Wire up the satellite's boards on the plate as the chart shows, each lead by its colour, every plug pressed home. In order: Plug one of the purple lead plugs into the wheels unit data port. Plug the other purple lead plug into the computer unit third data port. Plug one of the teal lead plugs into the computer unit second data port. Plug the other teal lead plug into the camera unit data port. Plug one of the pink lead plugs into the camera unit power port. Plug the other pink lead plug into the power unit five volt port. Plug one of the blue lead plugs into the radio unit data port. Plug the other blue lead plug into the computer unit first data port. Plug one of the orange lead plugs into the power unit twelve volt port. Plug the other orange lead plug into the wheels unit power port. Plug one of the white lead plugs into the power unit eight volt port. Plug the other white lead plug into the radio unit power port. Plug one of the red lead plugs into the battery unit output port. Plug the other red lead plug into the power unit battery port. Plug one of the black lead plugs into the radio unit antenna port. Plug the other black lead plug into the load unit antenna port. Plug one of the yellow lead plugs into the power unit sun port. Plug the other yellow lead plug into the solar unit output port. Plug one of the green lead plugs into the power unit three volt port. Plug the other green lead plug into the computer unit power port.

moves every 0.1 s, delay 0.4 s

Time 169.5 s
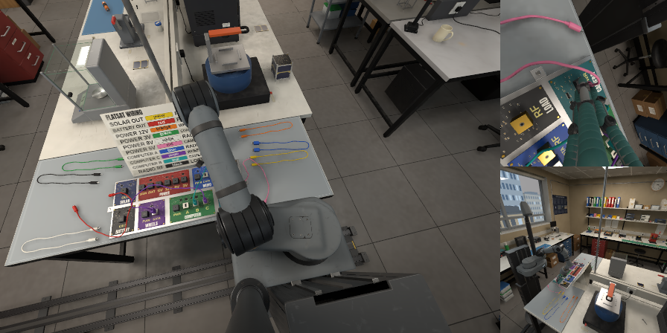C562 R486696324532583455548444432015e474583333

hold
hold
hold
hold
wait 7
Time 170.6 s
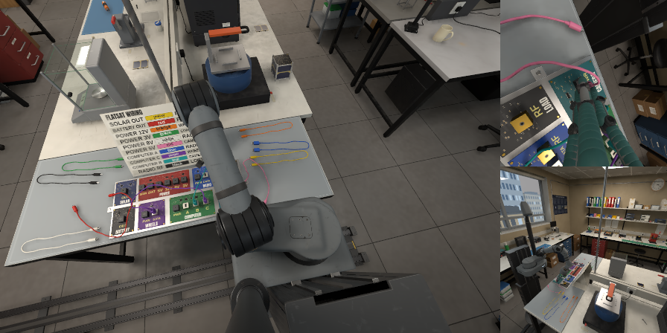C562 R486696324532584456548445431015e474583332

hold
hold
R500499500500500499518
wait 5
R500499500
R499495501
